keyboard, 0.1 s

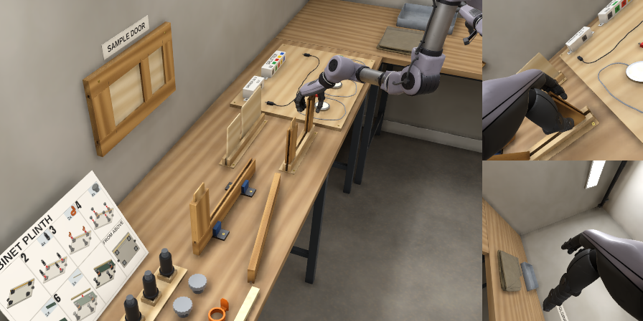R 880 786 1984, 26 57 78, -45 -64 62, 96, tips 15 -12 123, 26 105 124, 5 106 125, -16 106 122, -40 102 103. L 268 1026 1712, 3 100 -2, 88 -3 -47, 40, tips 15 -20 125, 23 -75 126, 5 -75 125, -13 -74 121, -34 -75 109. Base. Camera 2010, 0 60 80, 100 -1 0

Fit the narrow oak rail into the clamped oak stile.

-
